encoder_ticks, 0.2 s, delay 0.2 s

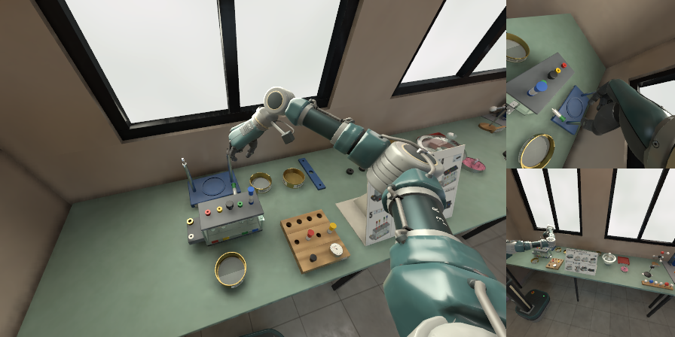R joints 76 40 -70 81 106 -70 -71, 606 -80 268, 25 6 -97, -18 98 1, 18, tips 15 24 125, 16 69 125, 6 43 74, -10 40 66, -21 39 59. Torso joints 780. Base. Head -12 46. Camera 134 -21 702, 68 -14 -72, -21 -98 0
2910,2505,1246,2971,3255,1256,1246,18,15,24,125,16,69,125,6,43,74,-10,40,66,-21,39,59,780,0,0,2048,1911,2570

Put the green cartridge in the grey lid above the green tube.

2872,2458,1239,2910,3232,1287,1207,18,15,24,125,16,70,126,6,43,73,-10,40,66,-21,39,59,780,0,0,2048,1911,2570
